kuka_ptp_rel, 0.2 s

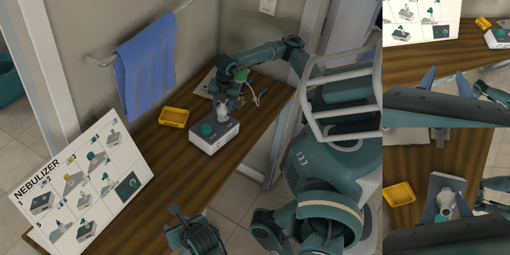R joints 85 66 -77 117 -88 99 143, 398 -292 134, 0 0 -100, -100 6 0, 45. L joints 91 86 -88 129 -83 48 -6, 425 241 173, 48 -52 -70, -73 -68 1, 48. Torso joints 328. Base. Camera 246 782 1196, 17 -66 -74, -97 -25 1

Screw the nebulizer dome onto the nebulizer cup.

R: PTP_REL {A1 0.04, A2 -0.25, A3 -0.04, A4 -0.23, A5 0.24, A6 0.31, A7 0.60}
R: GRIP(81.6)
L: PTP_REL {A1 -0.01, A2 0.02, A3 -0.01, A4 -0.04, A5 0.05, A6 -0.02, A7 -0.08}
